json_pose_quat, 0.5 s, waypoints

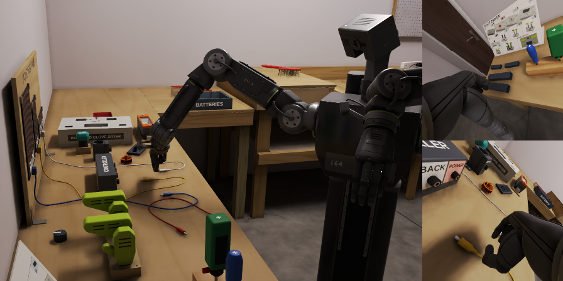R 126 -705 35, 0 0 -100, -73 -68 0, 7, tips 15 26 91, 15 53 91, 5 37 63, -8 34 56, -18 33 50. L 542 51 303, 0 0 -100, -100 0 0, 81, tips 13 10 103, 18 -89 104, 3 -90 105, -11 -90 102, -24 -88 86. Base. Camera 1342 124 628, -85 -42 -31, -45 89 3
{"right": {"position": [0.126, -0.705, 0.035], "rotation": [0.001, -0.918, 0.397, 0.002], "gripper": 0.007, "thumb": [0.015, 0.026, 0.091], "index": [0.015, 0.053, 0.091], "middle": [0.005, 0.037, 0.063], "ring": [-0.008, 0.034, 0.056], "little": [-0.018, 0.033, 0.050]}, "left": {"position": [0.542, 0.051, 0.303], "rotation": [0.000, 0.707, -0.707, -0.002], "gripper": 0.081, "thumb": [0.013, 0.010, 0.103], "index": [0.018, -0.089, 0.104], "middle": [0.003, -0.090, 0.105], "ring": [-0.011, -0.090, 0.102], "little": [-0.024, -0.088, 0.086]}, "base": [0.000, 0.000, 0.000]}

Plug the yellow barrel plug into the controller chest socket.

{"right": {"position": [0.144, -0.702, 0.014], "rotation": [0.000, -0.920, 0.391, -0.001], "thumb": [0.015, 0.025, 0.090], "ring": [-0.008, 0.034, 0.055], "little": [-0.018, 0.033, 0.051]}, "left": {"rotation": [0.000, 0.708, -0.707, -0.001]}}
